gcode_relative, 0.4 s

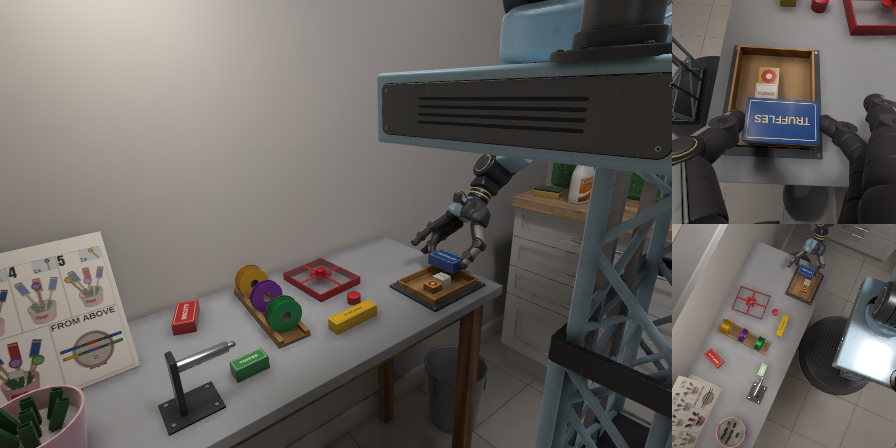R 423 -276 72, 3 66 -75, 100 -5 0, 83, tips 0 -57 176, 30 98 176, 0 50 178, -30 99 175. Camera -184 576 546, 75 -57 -34, -62 -78 -5

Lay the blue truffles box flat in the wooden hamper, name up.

G91 G1 X-0.4 Y-0.6 Z-1.3 A-0.3 B0.2 C0.2 S67.9
